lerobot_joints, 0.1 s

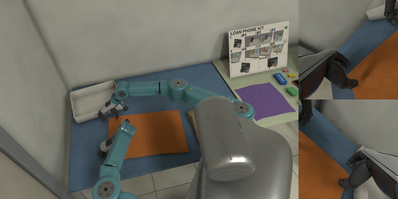R joints 93 18 -83 45 89 -52 -14, 724 -139 835, -2 -2 -100, 80 61 -2, 52, tips 15 14 124, 21 80 125, 4 80 125. L joints 97 6 -95 79 53 -97 111, 592 35 834, -3 -1 -100, -79 -61 3, 51, tips 15 -14 124, 21 -80 125, 4 -80 125. Torso joints 204. Base. Camera 145 353 1781, 35 -56 -75, -88 -48 -6
{"right_j1.pos": 93.2, "right_j2.pos": 18.2, "right_j3.pos": -82.6, "right_j4.pos": 44.5, "right_j5.pos": 88.7, "right_j6.pos": -51.6, "right_j7.pos": -14.4, "right_grip.pos": 54, "right_thumb_x.pos": 15.1, "right_thumb_y.pos": 13.6, "right_thumb_z.pos": 124.2, "right_index_x.pos": 21.4, "right_index_y.pos": 80.2, "right_index_z.pos": 125.0, "right_middle_x.pos": 3.9, "right_middle_y.pos": 80.2, "right_middle_z.pos": 125.2, "left_j1.pos": 97.2, "left_j2.pos": 6.0, "left_j3.pos": -95.4, "left_j4.pos": 79.4, "left_j5.pos": 52.7, "left_j6.pos": -96.6, "left_j7.pos": 111.4, "left_grip.pos": 53, "left_thumb_x.pos": 14.9, "left_thumb_y.pos": -13.7, "left_thumb_z.pos": 124.4, "left_index_x.pos": 21.3, "left_index_y.pos": -79.9, "left_index_z.pos": 125.0, "left_middle_x.pos": 3.8, "left_middle_y.pos": -80.0, "left_middle_z.pos": 125.2, "t1.pos": 203.6, "forward.pos": 0.0, "left.pos": 0.0, "turn_left.pos": 0.0}

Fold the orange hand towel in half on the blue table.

{"right_j1.pos": 91.8, "right_j2.pos": 17.7, "right_j3.pos": -82.5, "right_j4.pos": 43.5, "right_j5.pos": 88.4, "right_j6.pos": -50.3, "right_j7.pos": -15.2, "right_grip.pos": 54, "right_thumb_x.pos": 15.2, "right_thumb_y.pos": 13.2, "right_thumb_z.pos": 124.2, "right_index_x.pos": 21.4, "right_index_y.pos": 80.4, "right_index_z.pos": 125.0, "right_middle_x.pos": 3.9, "right_middle_y.pos": 80.3, "right_middle_z.pos": 125.2, "left_j1.pos": 96.3, "left_j2.pos": 5.8, "left_j3.pos": -96.6, "left_j4.pos": 78.9, "left_j5.pos": 52.1, "left_j6.pos": -95.3, "left_j7.pos": 112.1, "left_grip.pos": 54, "left_thumb_x.pos": 14.8, "left_thumb_y.pos": -14.1, "left_thumb_z.pos": 124.2, "left_index_x.pos": 21.3, "left_index_y.pos": -79.5, "left_index_z.pos": 125.0, "left_middle_x.pos": 3.8, "left_middle_y.pos": -79.6, "left_middle_z.pos": 125.2, "t1.pos": 203.3, "forward.pos": -0.1, "left.pos": 0.1, "turn_left.pos": 0.0}
